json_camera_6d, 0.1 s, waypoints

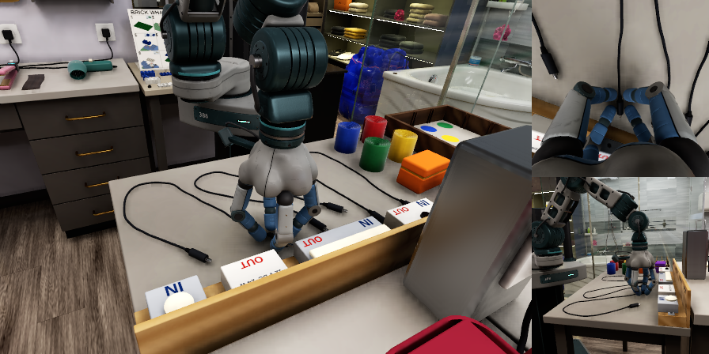R 13 85 514, -5 85 52, 98 -5 17, 26, tips 0 -21 156, 20 0 155, 0 24 157, -24 0 157. Base. Camera 360, 5 -85 -53
{"arm": {"position": [0.013, 0.085, 0.514], "rotation": [-0.171, -0.524, 0.834, 0.984, -0.049, 0.171], "gripper": 0.026, "thumb": [0.000, -0.021, 0.156], "index": [0.020, 0.000, 0.155], "middle": [0.000, 0.024, 0.157], "ring": [-0.024, 0.000, 0.157]}, "base": [0.000, 0.000, 0.000]}

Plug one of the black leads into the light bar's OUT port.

{"arm": {"position": [0.013, 0.086, 0.514], "rotation": [-0.172, -0.522, 0.836, 0.984, -0.049, 0.172], "gripper": 0.036, "thumb": [0.000, -0.024, 0.157], "index": [0.026, 0.000, 0.157], "middle": [0.000, 0.030, 0.157], "ring": [-0.027, 0.000, 0.157]}, "base": [0.001, 0.000, 0.001]}
